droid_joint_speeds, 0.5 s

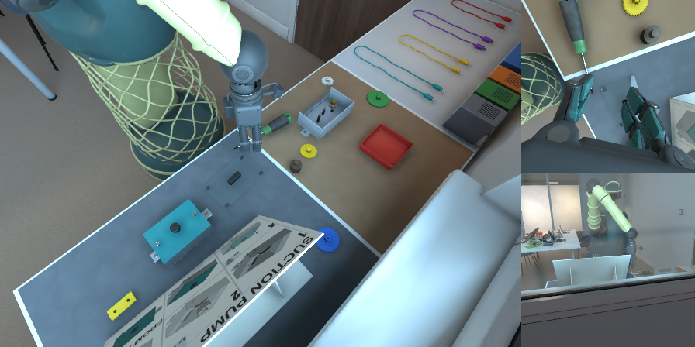R joints 140 14 19 110 -37 -40 -8, 702 -160 105, 0 0 -100, 70 -71 0, 58. Torso joints 531. Camera 960 -454 645, -28 37 -89, 80 60 -1

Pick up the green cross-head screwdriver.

[-0.15, -0.16, 0.31, -0.09, -0.11, -0.06, -0.31, 0.48, 0.002]
